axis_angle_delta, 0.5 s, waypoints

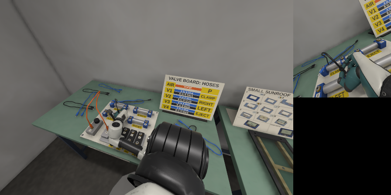R 445 -447 78, 82 -33 -47, -38 -93 0, 2, tips 17 35 106, 18 58 107, 7 45 62, -10 43 55, -22 42 51. Base. Head -64 40. Camera 30 -80 661, 32 -68 -65, -90 -43 1

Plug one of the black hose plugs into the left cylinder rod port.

position: -0.4 0.0 -0.5; rotation: 0.84 0.53 0.13 0.2; gripper: 0.0; thumb: 0.3 2.0 -1.1; index: 0.6 -2.0 -1.6; middle: 0.0 0.0 0.0; ring: 0.0 0.0 0.0; little: 0.0 0.0 0.0
base: 0.0 0.0 0.0
